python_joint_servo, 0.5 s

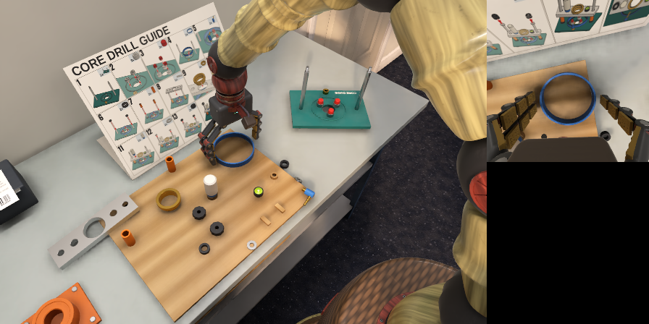R joints 8 24 23 91 0 41 2, 618 -85 23, 0 0 -100, -18 -98 0, 128. Torso joints 130. Camera 170 294 700, 46 -42 -78, -69 -72 -1
arm.servo_j([0.143, 0.420, 0.407, 1.591, -0.005, 0.718, 0.039])
arm.gripper.move(0.128)
torso.move(0.130)

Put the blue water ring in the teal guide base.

arm.servo_j([0.142, 0.422, 0.408, 1.590, -0.006, 0.718, 0.040])
arm.gripper.move(0.100)
